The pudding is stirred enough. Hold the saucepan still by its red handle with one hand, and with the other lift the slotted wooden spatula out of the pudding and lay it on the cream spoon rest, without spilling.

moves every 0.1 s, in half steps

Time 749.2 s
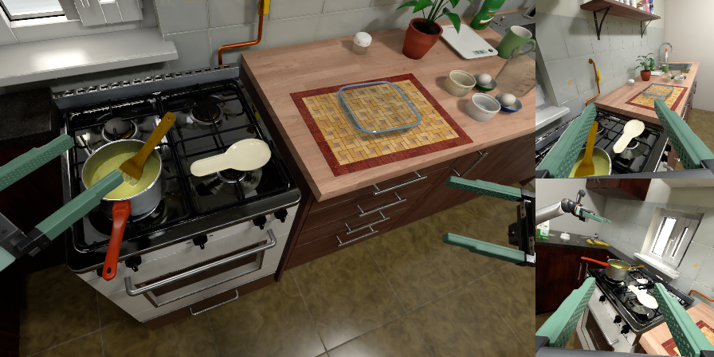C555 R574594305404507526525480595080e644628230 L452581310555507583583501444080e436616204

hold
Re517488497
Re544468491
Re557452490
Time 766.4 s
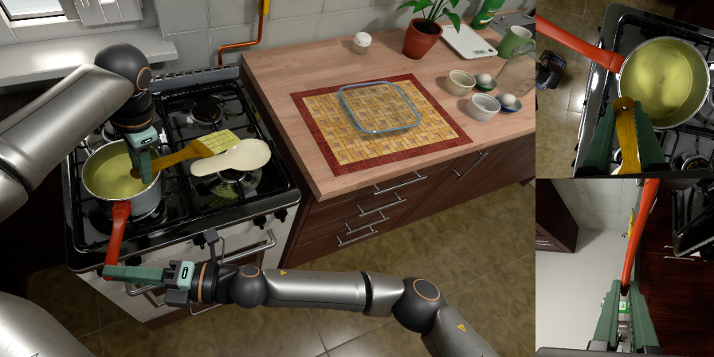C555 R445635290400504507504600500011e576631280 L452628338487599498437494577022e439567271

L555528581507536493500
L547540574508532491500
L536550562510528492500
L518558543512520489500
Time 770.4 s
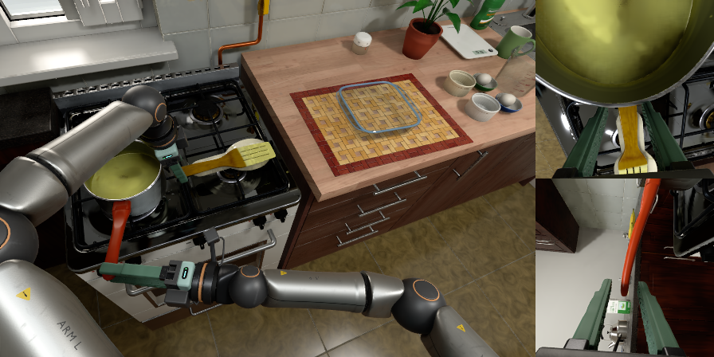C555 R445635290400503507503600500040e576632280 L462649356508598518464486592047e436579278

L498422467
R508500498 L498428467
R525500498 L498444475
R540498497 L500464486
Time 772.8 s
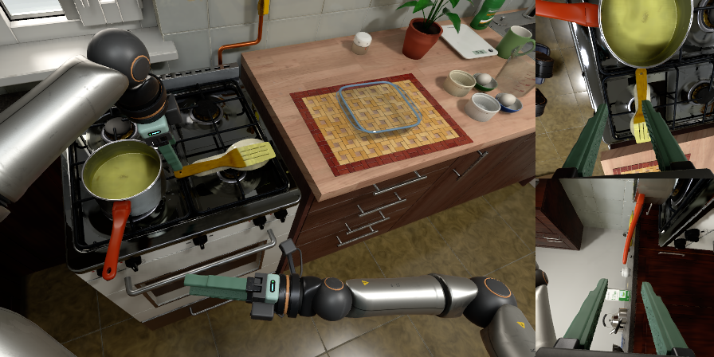C555 R479634285400503507503600500046e610636283 L467617342508598518464486592047e433568266

L504488493
L501496498
hold
hold
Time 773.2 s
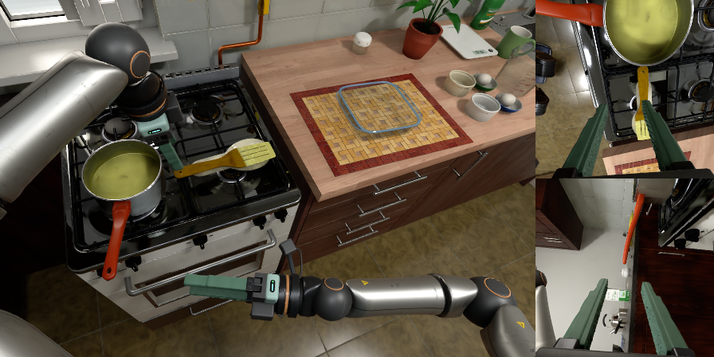C555 R479634285400503507503600500046e610636283 L467616341508598518464486592047e433568265

hold
hold
hold
hold
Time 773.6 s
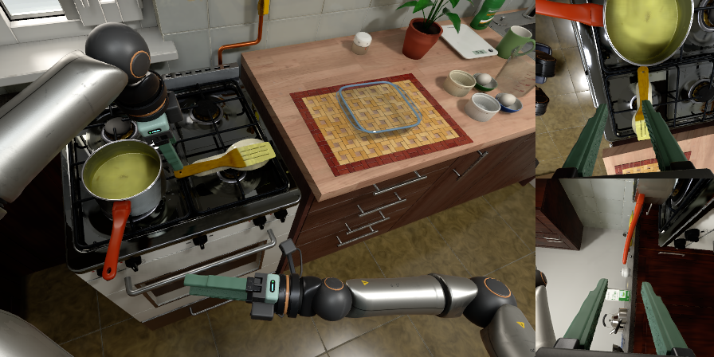C555 R479634285400503507504600500046e610636283 L467616341508598518464486592047e433568265

hold
hold
hold
hold
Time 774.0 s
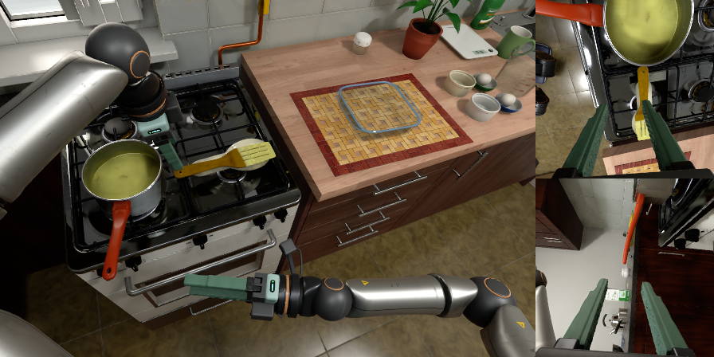C555 R479634285400503507504600500046e610636283 L467616341508598518464486592047e433568265

hold
hold
hold
hold
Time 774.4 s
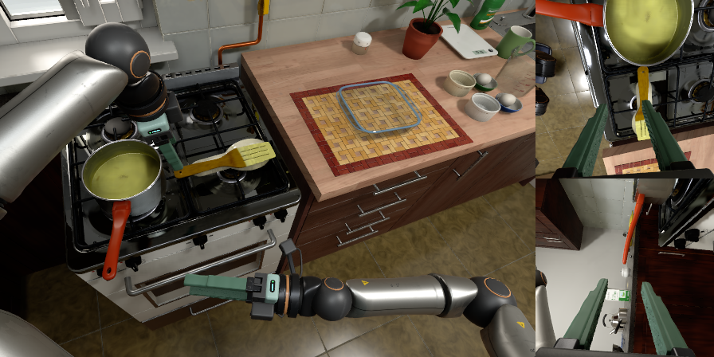C555 R479634285400503507504600500046e610636283 L467616341508598518464486592047e433568265

done
